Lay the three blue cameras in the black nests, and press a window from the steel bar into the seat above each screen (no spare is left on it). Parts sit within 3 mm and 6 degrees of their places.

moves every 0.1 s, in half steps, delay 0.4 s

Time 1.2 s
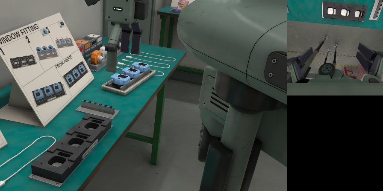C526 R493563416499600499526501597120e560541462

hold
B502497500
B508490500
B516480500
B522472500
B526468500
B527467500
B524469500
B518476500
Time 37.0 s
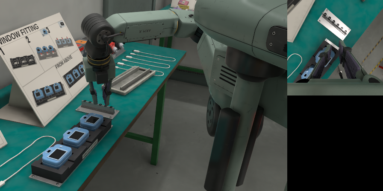C526 R476615474500595530594490533021e555560498

R512502523488468495500
R512504523490466495500e528510500
R512504523491466493500e528494496
R510502521489468493500e522500498
R512502523488468495500
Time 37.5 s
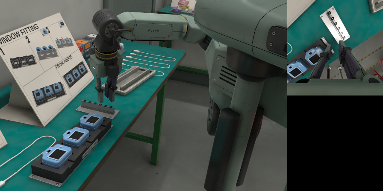C526 R479616480497598520580490559021e564567501

R512504523490468495500
R512504523490466495500
R510508521490468495500
R509528517492474495500
R507546511494482496500
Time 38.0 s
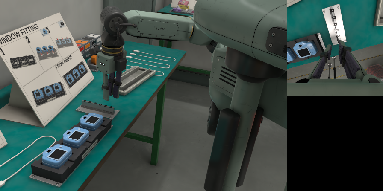C526 R482617487497600508555495583021e571569501

R504544506496490498500
R502532502
R500516500
hold
hold
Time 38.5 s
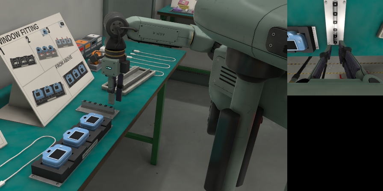C526 R485624491500600500533500594021e573576502

hold
R500500500
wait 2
R498506500
R498512500
R498512500
R500510500
hold
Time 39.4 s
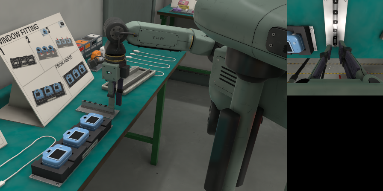C526 R485627491500600500533500594021e573578502

hold
hold
R500500500500500500479
hold
hold
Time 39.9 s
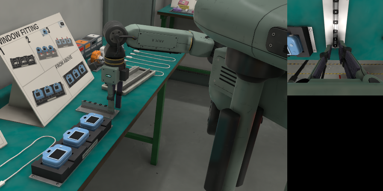C526 R484630491500600500533500594021e573579502

hold
hold
hold
hold
hold
hold
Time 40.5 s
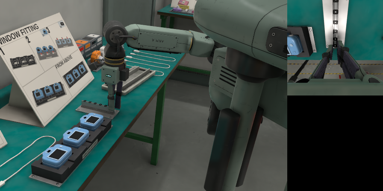C526 R484630491500600500533500594011e573579502

hold
R500488500
R498472500
R496452494
R489440481e487450493
R473452456e471434490
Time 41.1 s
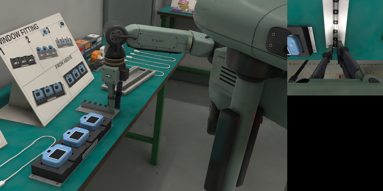C526 R484630491500600500533500594011e573579502

R459472431e450454494
R451488416500500500500
R450498418
R452502422
R458504428
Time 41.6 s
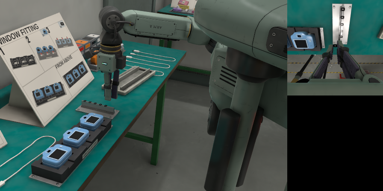C526 R480617484500600500533500594011e570569501

R474516452
R488530477
R494528494
R498520500
R500510500
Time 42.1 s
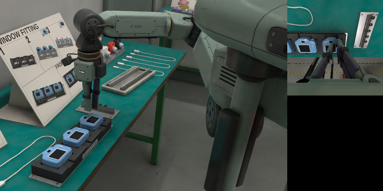C526 R468617464500600500533499594011e551564499

hold
hold
hold
hold
hold
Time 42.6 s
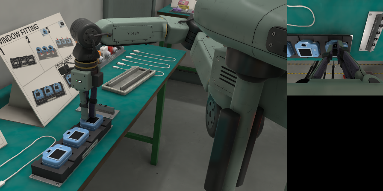C526 R467623462500600500533500594011e549566500

hold
hold
R502500500
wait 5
R500500500500500500510
R500500500500500500506
hold
hold
R500496500502500502509
R498490500502500506500
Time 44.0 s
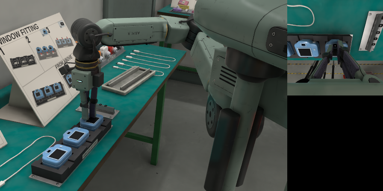C526 R467623462500600500533500594012e549566500

R494488502505500514500
R490490505508500523500
R488492505510500529500
R488494505511500533500
R488494503511500533500
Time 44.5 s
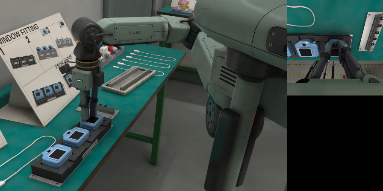C526 R467622462498600501533500594023e550565500

R488494503510500529500
R490494503506500523500
R494496502505500514500
R498498502503500508500
hold
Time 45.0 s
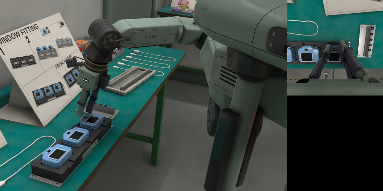C526 R464619463472595510533500594026e560566500

hold
hold
hold
hold
hold
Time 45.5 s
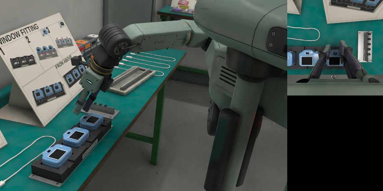C526 R462618464460590514533500594026e564568501

hold
R500500500500500500474
hold
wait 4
R500504498
R498508496
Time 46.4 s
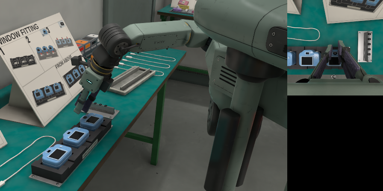C526 R462618464460591514533500594012e564568501

R496512496
R498512496
R500514498
R500516500
R500516500
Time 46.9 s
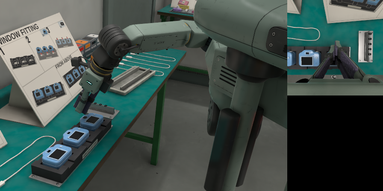C526 R462619463460591514533500594000e564568501

R500522500
R500524500
hold
hold
hold
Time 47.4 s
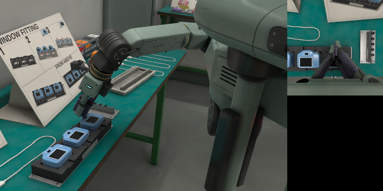C526 R462622463460590515533500594000e563569501

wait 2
R500508500
R502492504496500498500
R514478527495500490500
R530470553493500481521
R542482572490500473500e526500498
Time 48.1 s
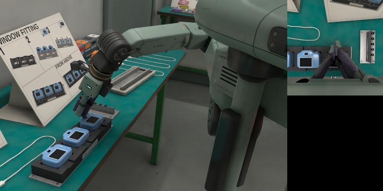C526 R462622463460590515533499594000e563569501

R548500580488500469500e520506500
R548508582489500467500e512506501
R548510580489502467500e504500500
R539524567492502473500
R528536550494500479500
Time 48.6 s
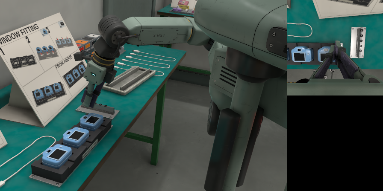C526 R468617473473596510533500594001e568568500

R516536525
R505528508500500496500
R502516502
hold
hold
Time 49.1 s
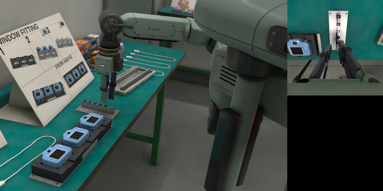C526 R479622492498600500534501594021e569570501

hold
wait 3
R500504500
R500510500
R500514500
R500514500500498498500
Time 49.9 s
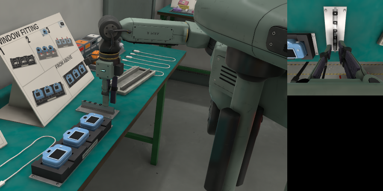C526 R480626493500600500534500594021e569571501

R500510500
R500506500500500500500
R500504500
hold
hold
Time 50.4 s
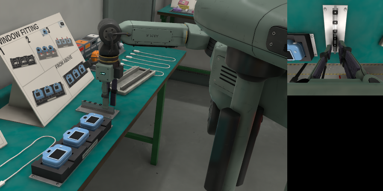C526 R480629493500600500533500594021e569572501

hold
R500500500500500500479
hold
hold
hold
hold
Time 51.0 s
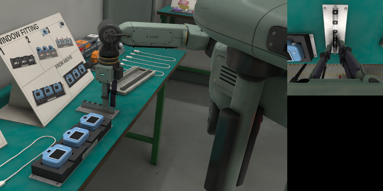C526 R480630493500600500533500594021e569573502

hold
hold
hold
hold
hold
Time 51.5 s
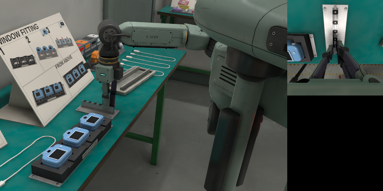C526 R480630493500600500533500594011e569573502

R500486500
R498472498
R497452490
R492438479
R482452452
R470474423
R465492409
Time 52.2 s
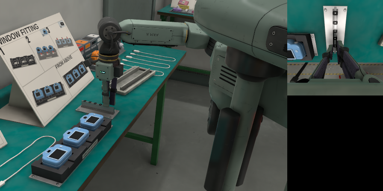C526 R480627493500600500533500594011e569571501

R465498407
R465500407
R465500407
R463500407
R463500407
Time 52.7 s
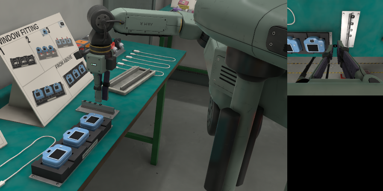C526 R474616478500600501533499594011e560563500

R467500413e433494483
R472504424
R480518448
R490530473
R497528492
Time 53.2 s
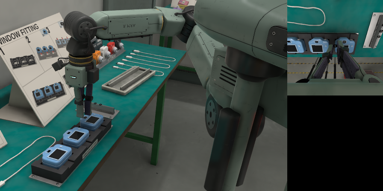C526 R464616452501600501533499594011e542559496

R500518498500500502500
R500508500
hold
hold
hold
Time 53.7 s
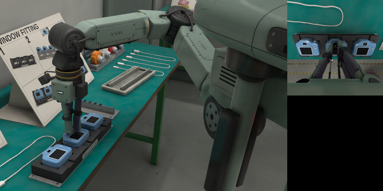C526 R459621439501600500533500594011e531560493

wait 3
R500500500500500500510
R500500500500500500506
hold
hold
R500498500500500502509
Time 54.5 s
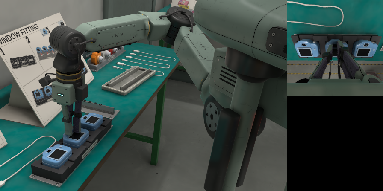C526 R459622440500600500533500594011e531560494

R498490502502500506500
R494488502505500514500e514502505
R490490503508500523500e517520513
R488494505510500529500e523522516
R488494505511500533500e527508510
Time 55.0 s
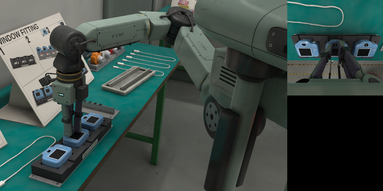C526 R459622440499600500533500594020e532560494

R488492503512500531500e529498508
R488492503510500529500
R490496503508500523500
R494498504505500514500
R498498502503500508500
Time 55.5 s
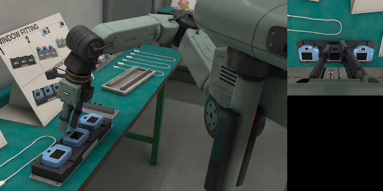C526 R456620441475596509533500594026e537563496

hold
hold
hold
hold
hold
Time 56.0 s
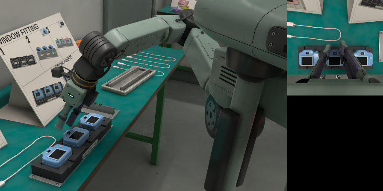C526 R455619441460591514533500594026e542562497

hold
hold
R500500500500500500474
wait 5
R498502498
R498508496
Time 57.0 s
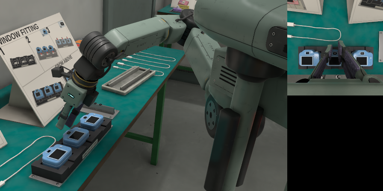C526 R455618441460591514533500594012e542562497

R498512496
R498514496
R500514496
R500516498
R500516500
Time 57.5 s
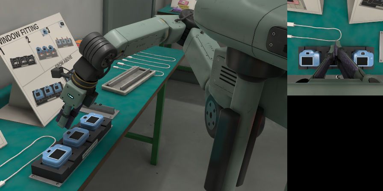C526 R454619441460591514533500594000e541562497

R500522500
R500524500
hold
hold
hold
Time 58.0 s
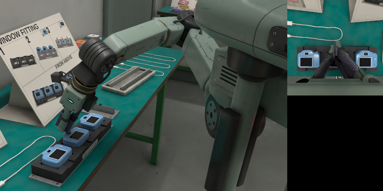C526 R454622440460590515533500594000e540563497

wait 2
R500508500
R502492506
R512476529496500494500
R523466558495500488521
R530482579493500483500
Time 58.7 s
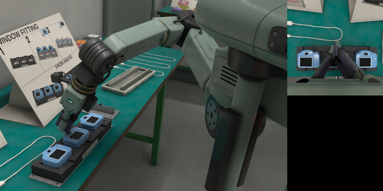C526 R454622440460590515533499594000e540563497

R533498591491500481500
R535506595492500479500
R537506593494502479500
R537506593494502479500
R537506595494500479500e530518504
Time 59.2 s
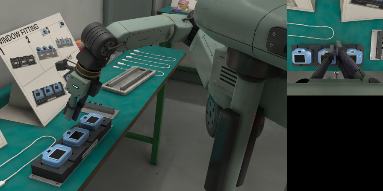C526 R458617451468594512533500594005e549563499

R535506593494500479500
R533508589494500479500
R528520574495500482500
R522534554499500488500
R510536529500500494500
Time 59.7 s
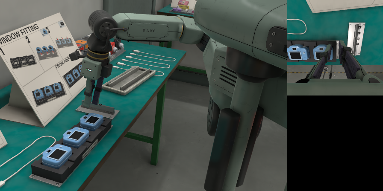C526 R467618475484599505534501594021e562568501

R503526510
R500516502
hold
hold
hold
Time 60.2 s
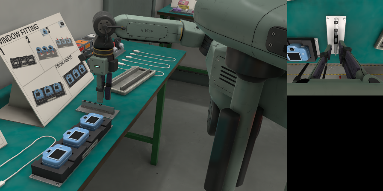C526 R475624495499600500533501594021e565572502

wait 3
R500504500
R500508500
R500512500
R500514500500500498500
R500512500
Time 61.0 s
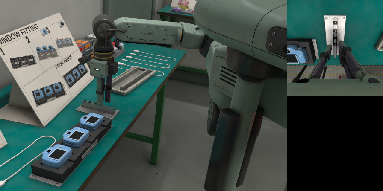C526 R475626495499600500533500594021e565573502

R500508500
hold
hold
hold
R500500500500500500479
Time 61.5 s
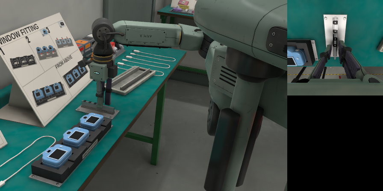C526 R475629495500600500533500594021e564574502

hold
hold
hold
hold
hold
hold
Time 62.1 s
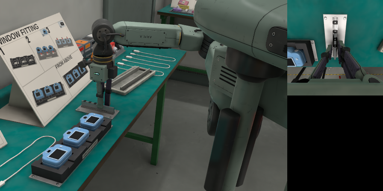C526 R475630495500600500533500594012e564574502

hold
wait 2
R500486500
R500470498
R497450490
R494440477
